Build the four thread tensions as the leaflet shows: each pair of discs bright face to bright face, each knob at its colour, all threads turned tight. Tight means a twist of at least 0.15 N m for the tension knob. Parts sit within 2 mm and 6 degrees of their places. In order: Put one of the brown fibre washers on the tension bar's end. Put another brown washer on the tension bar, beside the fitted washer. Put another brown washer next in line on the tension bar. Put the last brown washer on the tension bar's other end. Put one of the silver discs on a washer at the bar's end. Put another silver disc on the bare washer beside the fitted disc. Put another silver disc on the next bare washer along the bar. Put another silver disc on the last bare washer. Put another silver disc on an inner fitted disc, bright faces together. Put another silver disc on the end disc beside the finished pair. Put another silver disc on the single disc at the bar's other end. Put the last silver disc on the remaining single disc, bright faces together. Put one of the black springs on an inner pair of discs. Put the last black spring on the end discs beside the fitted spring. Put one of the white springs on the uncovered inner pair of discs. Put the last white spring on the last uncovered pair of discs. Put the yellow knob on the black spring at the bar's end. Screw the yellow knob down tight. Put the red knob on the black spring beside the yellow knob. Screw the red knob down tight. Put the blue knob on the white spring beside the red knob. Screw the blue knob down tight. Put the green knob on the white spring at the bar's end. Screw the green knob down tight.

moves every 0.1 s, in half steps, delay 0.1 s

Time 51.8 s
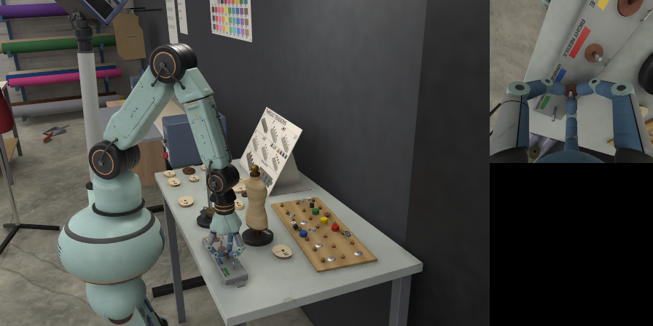C521 R480685548500600500593500536018t500482632i514509633m486509633e452542564

R499514502
R499510502
R500506500
hold
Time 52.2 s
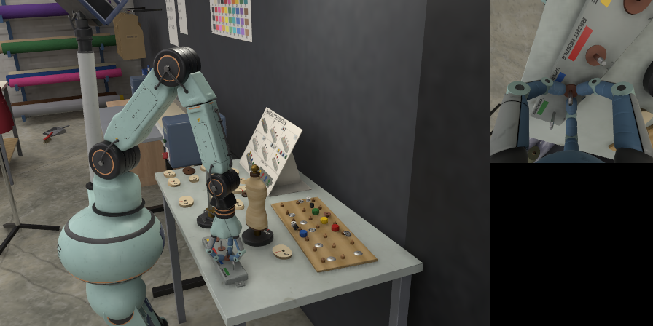C521 R480687548500600500593500536018t500482632i514509633m486509633e453544563

hold
Rt500504497i494497496m505497497
Rt500501499i498499499m502499499
Rt500499500i501501500m499501500
Rt500497500i503502500m497502500
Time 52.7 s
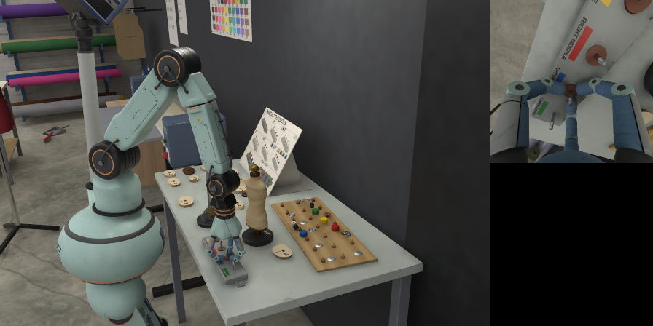C521 R480687548500600500593500536019t500482632i514509633m485509633e453544563

Rt500494500i505503500m495503500
Rt500494500i507504500m493504500
Ri505502500
Ri503501500m497501500
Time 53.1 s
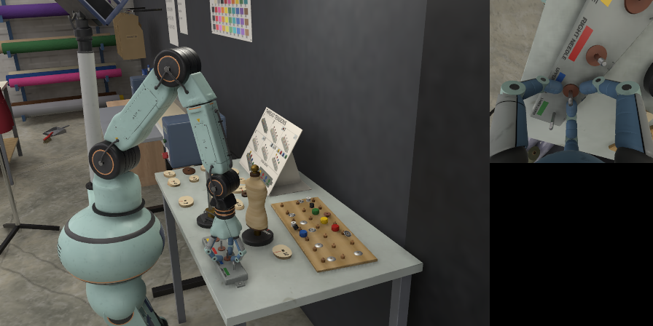C521 R480687548500600500593500536033t500475632i521512633m479513633e453544563

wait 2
R500498500
R500484500
R500468500
R503458499
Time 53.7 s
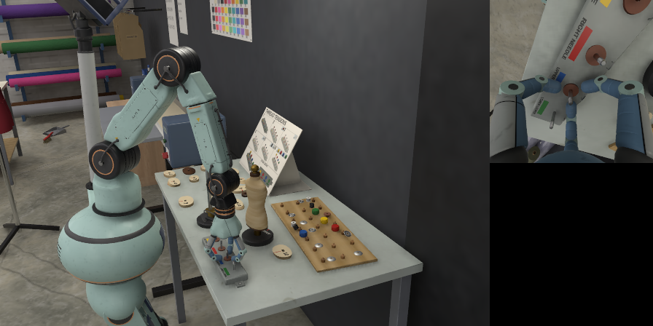C521 R480685548500600500593500536034t500475632i521512633m478512633e451541564

R507456499
R525456500
R546462501500500500500
R573462497
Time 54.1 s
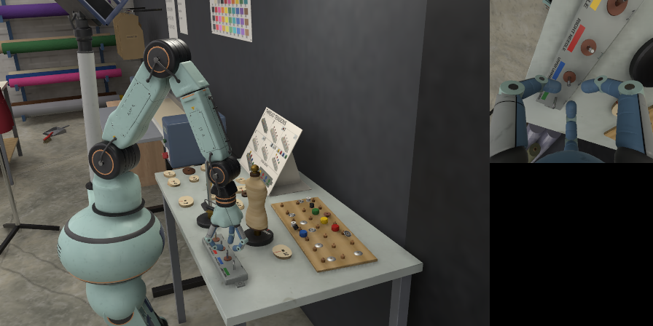C521 R485674549500600500593500536034t500475632i521512633m478512633e446537567

R595460494
R612464490
R617470488
R614480493
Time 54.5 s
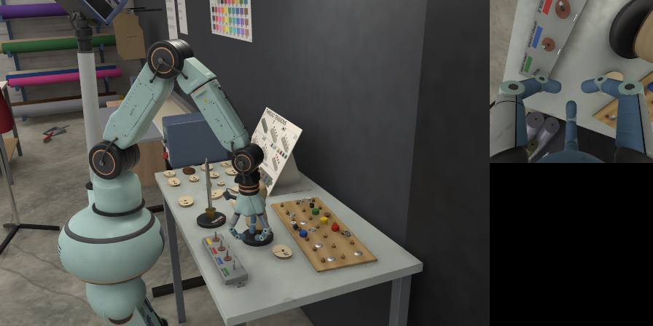C521 R508666547499600500593501536034t500475632i521512633m478512633e452542568

R607488498
R595496508
R583502519
R576504536
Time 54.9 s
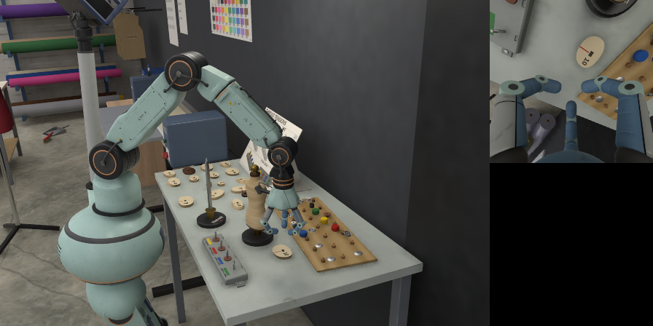C521 R527665548499600500593501536034t500475632i521512633m478512633e462551568

R575506554
R571502574
R568498591
R563498609
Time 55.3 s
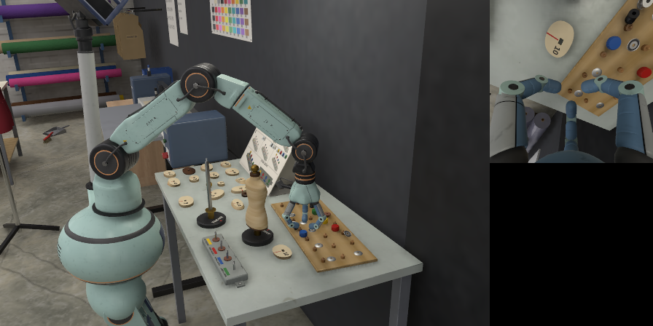C521 R543665562499600500593501536034t500475632i521512633m478512633e471560575

R556500617
R552508619
R550518615
R549526613
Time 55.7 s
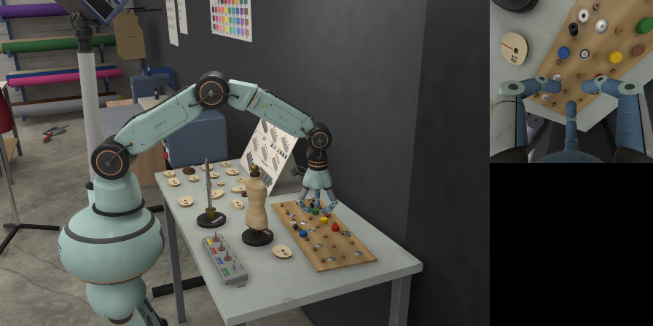C521 R556666590499600500593501536034t500475632i521512633m478512633e477570588

R547530607
R540530592
R532528573
R526526556
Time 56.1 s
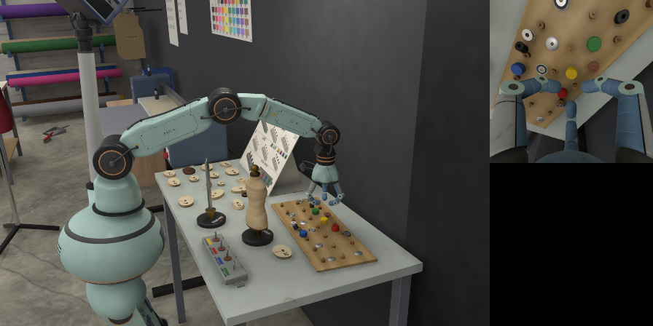C521 R563672609499600500593501536034t500475632i521512633m478512633e483586598

R519524540
R511522525
R506518510
R502512501
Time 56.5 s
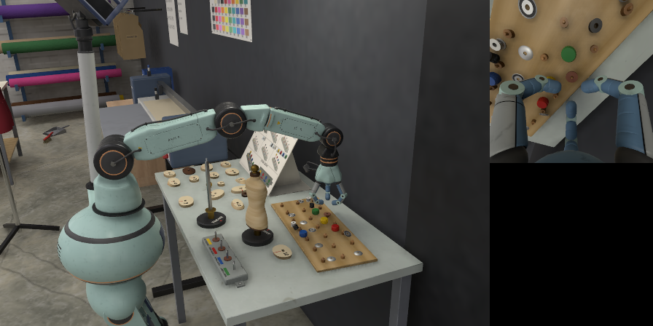C521 R567677617500600500593500536034t500475632i521512633m478512633e484595601

R501506498
R499504497498502499500
hold
R500500500500500500500
